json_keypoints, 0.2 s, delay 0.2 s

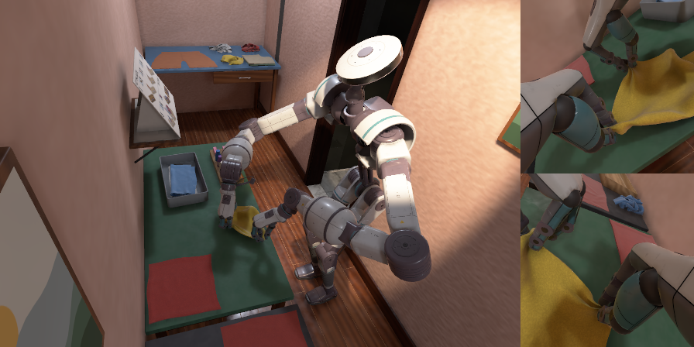R 653 109 56, -2 -2 -100, 48 87 -2, 0, tips 21 37 153, 28 57 153, 6 56 153. L 526 212 69, 1 0 -100, -99 12 -1, 0, tips 21 -44 154, 32 -63 155, 6 -64 154. Base. Camera 861 1038 1110, -27 -74 -62, -96 29 7
{"right": {"points": [655.3, 110.8, 176.4, 648.0, 100.0, 56.7, 657.7, 117.5, 56.2], "thumb": [20.8, 37.3, 152.7], "index": [27.9, 57.0, 152.8], "middle": [5.6, 56.3, 152.6]}, "left": {"points": [525.2, 212.2, 189.1, 516.4, 213.4, 69.1, 536.2, 211.1, 69.2], "thumb": [21.1, -44.1, 154.1], "index": [31.6, -63.4, 155.2], "middle": [6.1, -63.6, 153.9]}, "base": [0.0, 0.0, 0.000]}

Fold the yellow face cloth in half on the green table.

{"right": {"points": [647.8, 96.0, 213.0, 639.8, 86.0, 93.3, 651.1, 102.5, 92.8], "thumb": [24.7, 65.9, 143.1], "index": [28.8, 41.0, 145.7], "middle": [6.8, 51.3, 149.5]}, "left": {"points": [528.6, 206.7, 219.7, 520.1, 208.6, 99.6, 539.7, 204.7, 99.9], "thumb": [25.1, -78.0, 140.1], "index": [28.1, -41.2, 145.7], "middle": [6.9, -55.1, 149.7]}, "base": [-0.1, 0.1, 0.000]}
